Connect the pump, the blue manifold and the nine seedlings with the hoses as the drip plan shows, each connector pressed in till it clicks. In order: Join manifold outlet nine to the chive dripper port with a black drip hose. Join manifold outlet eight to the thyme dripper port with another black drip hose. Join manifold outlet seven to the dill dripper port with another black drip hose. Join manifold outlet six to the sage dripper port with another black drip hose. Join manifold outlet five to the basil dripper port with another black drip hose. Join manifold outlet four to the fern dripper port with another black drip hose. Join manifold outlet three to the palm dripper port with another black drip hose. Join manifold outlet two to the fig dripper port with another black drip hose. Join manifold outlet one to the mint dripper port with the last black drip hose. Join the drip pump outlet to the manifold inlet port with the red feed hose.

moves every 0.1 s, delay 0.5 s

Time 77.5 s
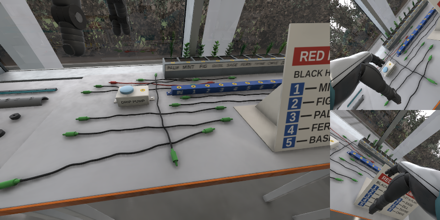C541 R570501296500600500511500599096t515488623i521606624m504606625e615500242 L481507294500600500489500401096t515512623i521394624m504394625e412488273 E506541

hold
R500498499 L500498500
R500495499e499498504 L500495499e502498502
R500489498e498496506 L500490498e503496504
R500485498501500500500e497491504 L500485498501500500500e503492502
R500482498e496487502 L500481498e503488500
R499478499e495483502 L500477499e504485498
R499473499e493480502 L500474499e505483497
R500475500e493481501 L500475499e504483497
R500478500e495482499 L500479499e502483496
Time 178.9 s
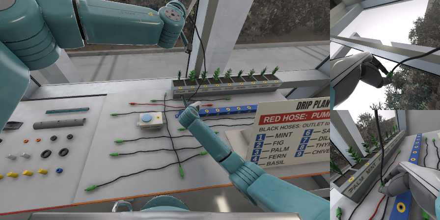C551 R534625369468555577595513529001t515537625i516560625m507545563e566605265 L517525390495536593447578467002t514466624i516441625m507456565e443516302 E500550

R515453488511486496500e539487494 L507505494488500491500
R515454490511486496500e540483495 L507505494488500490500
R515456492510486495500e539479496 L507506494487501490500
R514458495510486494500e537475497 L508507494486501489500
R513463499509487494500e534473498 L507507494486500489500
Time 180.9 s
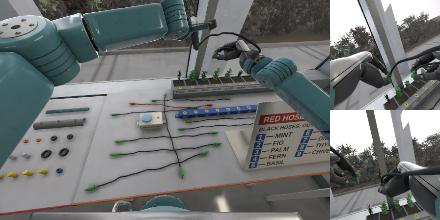C551 R555558375427543554540462584001t515536625i516559625m507545563e617567269 L533550376548583530494537407002t514466624i516441625m507456565e444526304 E500550

R502498513495499497500e491488512 L510509495492501492500
R501499504 L504504498
hold
hold
hold
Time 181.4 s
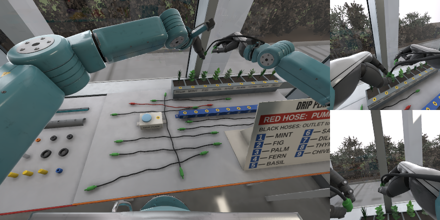C551 R558558388427553544529465589001t515536625i516559625m507545563e614552280 L540558371566575510499515401002t514466624i516441625m507456565e446533305 E500550

hold
B501496500
B502488499
B502478498
B503468497
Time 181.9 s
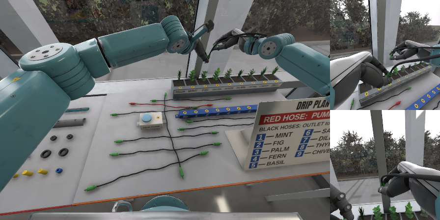C551 R559557392428556541527469591001t515536625i516559625m507545563e612549283 L543560370571570505499508400002t514466624i516441625m507456565e447536305 E500550

B505460496
B506452495
B507446495
B508441495
B508437494
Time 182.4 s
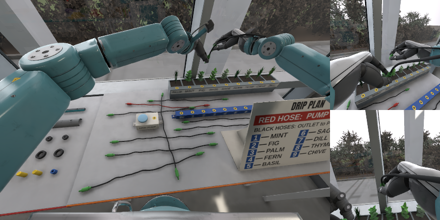C551 R559557392428557541527469591001t515536625i516559625m507545563e611549283 L543560370571570505499508400002t514466624i516441625m507456565e445536305 E500550

B507435494
B508435494
B508436494
B507438494
B507442495
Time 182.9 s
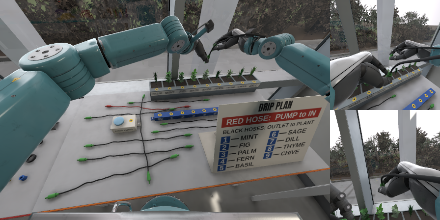C551 R559557392428556541527469591001t515536625i516559625m507545563e608549283 L543560370571570505499508400002t514466624i516441625m507456565e443536305 E500550

B507448495
B506454496
B504462496
B503471497
B503480498
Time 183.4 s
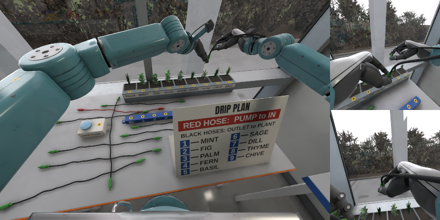C551 R559557392428556541527469591001t515536625i516559625m507545563e608549282 L543560370571571505499508400002t514466624i516441625m507456565e443536304 E500550

B502489499
hold
hold
hold
hold
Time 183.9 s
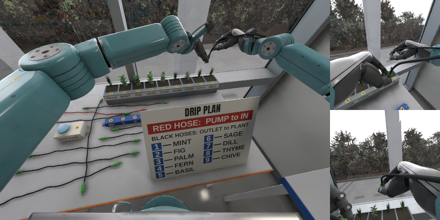C550 R559557392428556541527469591001t515536625i516559625m507545563e610549283 L543560370571571505499508400002t514466624i516441625m507456565e445536305 E500550

hold
hold
hold
hold
R500502500 L500502500
